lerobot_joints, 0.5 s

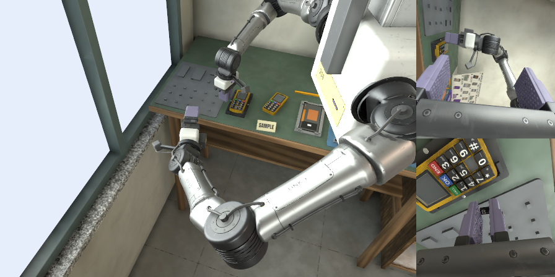R joints 21 72 -58 124 54 -72 91, 316 -360 912, 1 0 -100, 63 77 0, 14. L joints 67 25 -105 92 20 31 132, 445 -81 1045, -12 -99 0, 0 0 100, 94. Torso joints 468. Base. Camera 433 661 1787, -3 -67 -74, -100 4 1
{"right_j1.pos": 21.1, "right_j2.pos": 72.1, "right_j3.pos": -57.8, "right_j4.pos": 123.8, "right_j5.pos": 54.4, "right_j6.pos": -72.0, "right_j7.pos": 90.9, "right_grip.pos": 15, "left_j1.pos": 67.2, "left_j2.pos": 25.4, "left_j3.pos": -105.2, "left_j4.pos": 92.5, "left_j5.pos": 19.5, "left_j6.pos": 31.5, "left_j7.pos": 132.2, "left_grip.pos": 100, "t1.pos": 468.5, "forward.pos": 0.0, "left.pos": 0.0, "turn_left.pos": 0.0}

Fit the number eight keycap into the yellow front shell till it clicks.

{"right_j1.pos": 23.8, "right_j2.pos": 73.0, "right_j3.pos": -64.3, "right_j4.pos": 128.0, "right_j5.pos": 51.6, "right_j6.pos": -71.3, "right_j7.pos": 40.3, "right_grip.pos": 10, "left_j1.pos": 67.2, "left_j2.pos": 25.4, "left_j3.pos": -105.2, "left_j4.pos": 92.5, "left_j5.pos": 19.5, "left_j6.pos": 31.4, "left_j7.pos": 132.2, "left_grip.pos": 100, "t1.pos": 468.5, "forward.pos": -0.1, "left.pos": -0.2, "turn_left.pos": 0.0}
